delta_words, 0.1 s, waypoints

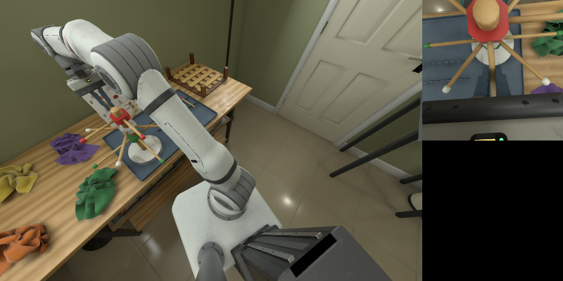R -412 399 428, 26 94 -23, -65 0 -76, 9. Base. Camera 673, 0 84 55, 100 0 0

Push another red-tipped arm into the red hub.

R right 8 near 7 tipaway 1 close 3 B500500500
